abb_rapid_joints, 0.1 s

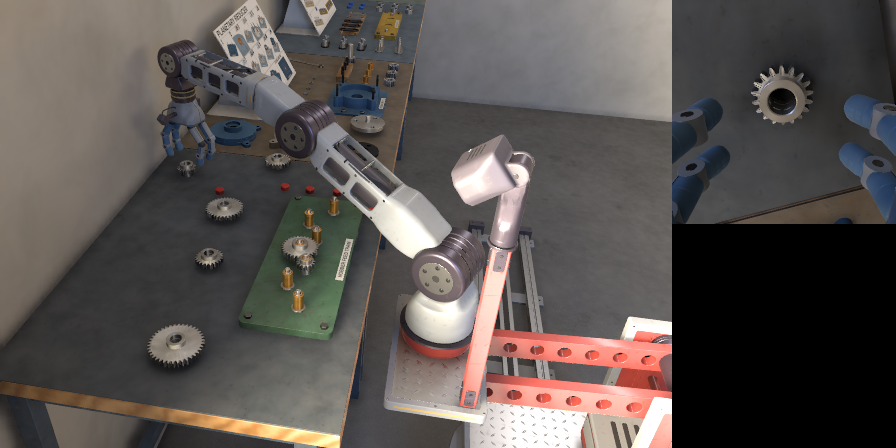R joints 23 55 29 0 96 -4, 998 -290 54, 0 0 -100, 95 -33 0, 79, tips 19 -48 147, 18 48 147, -18 48 147, -18 -48 147. Torso joints 185. Base. Camera 403 1109 826, 12 -82 -55, -99 -17 3
MoveAbsJ [23.1,54.7,29.5,-0.1,96.0,-4.0], vmax, fine, tool0;
g_MoveTo 79.3;
Set_thumb [18.6,-47.6,146.5];
Set_index [18.4,47.7,146.6];
Set_middle [-18.4,47.6,146.6];
Set_ring [-18.4,-48.0,146.6];
Set_torso [184.7];
Set_base [0.0,0.0,0.0];

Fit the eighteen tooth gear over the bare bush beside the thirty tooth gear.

MoveAbsJ [23.0,54.1,31.4,-0.1,94.6,-4.0], vmax, fine, tool0;
g_MoveTo 78.1;
Set_thumb [18.6,-46.1,146.5];
Set_index [18.4,46.2,146.7];
Set_middle [-18.4,45.7,146.6];
Set_ring [-18.4,-45.8,146.6];
Set_base [0.0,-0.2,0.0];
